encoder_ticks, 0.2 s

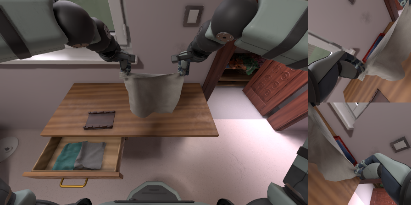R joints 141 27 69 97 70 -13 -27, 524 -109 1130, -1 -1 -100, 99 15 -1, 0, tips 13 40 103, 20 44 106, 2 38 104, -10 38 102. L joints 157 20 44 101 44 -22 -19, 523 111 1133, 0 -1 -100, -98 18 0, 0, tips 13 -40 101, 16 -50 105, 3 -47 104, -11 -45 102. Torso joints 691. Base. Head 0 50. Camera 132 2 1420, 64 0 -77, 0 -100 0
3652,2355,2837,3152,2844,1903,1744,0,13,40,103,20,44,106,2,38,104,-10,38,102,3829,2275,2551,3201,2552,1793,1837,0,13,-40,101,16,-50,105,3,-47,104,-11,-45,102,691,0,0,2048,2049,2617

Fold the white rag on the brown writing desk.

3652,2354,2837,3151,2845,1902,1743,0,17,63,90,15,24,96,4,32,101,-10,38,102,3829,2276,2551,3201,2552,1793,1837,0,16,-57,92,16,-35,99,4,-42,102,-11,-45,102,691,0,0,2048,2051,2618
